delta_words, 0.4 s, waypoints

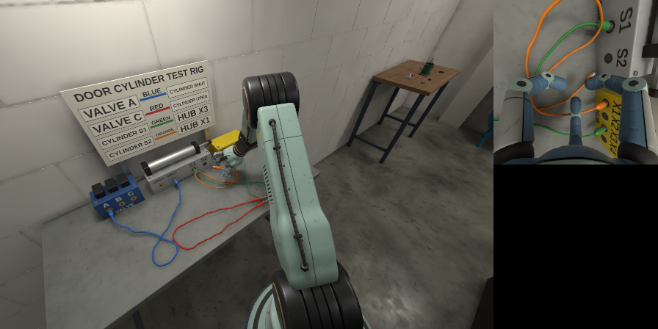R -113 642 672, -53 82 19, -9 -29 95, 30, tips 0 -22 132, 21 12 133, -20 12 133. Base. Camera 704, 0 68 73, 100 0 0

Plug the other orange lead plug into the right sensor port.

R right 10 down 7 away 3 cw 6 close 5t500499499i496498499m504498499
